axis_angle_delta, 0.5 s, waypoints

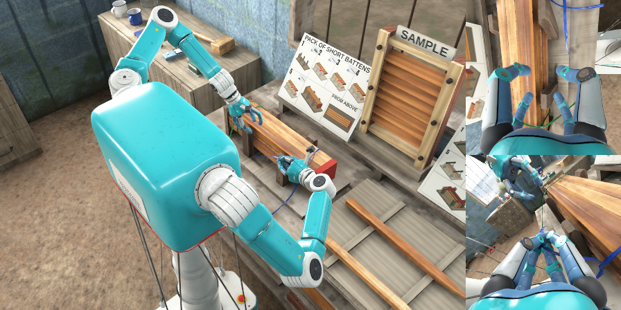R 399 -53 1017, 8 97 -24, 15 -25 -96, 0, tips 0 -4 125, 7 0 126, 0 4 127, -7 0 127. L 425 143 1039, 29 -39 -87, -78 -63 2, 56, tips 0 35 123, 35 0 123, 0 -35 123, -35 0 123. Base. Camera -319 -792 2093, 40 58 -71, 79 -62 -6

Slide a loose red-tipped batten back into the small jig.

right position: 0.1 0.0 0.0; rotation: 0.54 0.60 0.59 0.1; thumb: 0.0 1.9 -1.1; index: -2.6 0.0 -1.8; middle: 0.0 -2.8 -1.6; ring: 2.7 0.0 -1.8
left position: 5.3 0.2 -2.6; rotation: 0.87 0.38 0.32 25.1; gripper: 5.7; thumb: 0.0 -0.1 0.0; index: -0.1 0.0 0.0; middle: 0.0 0.1 0.0; ring: 0.1 0.0 0.0
base: 0.0 0.0 0.0
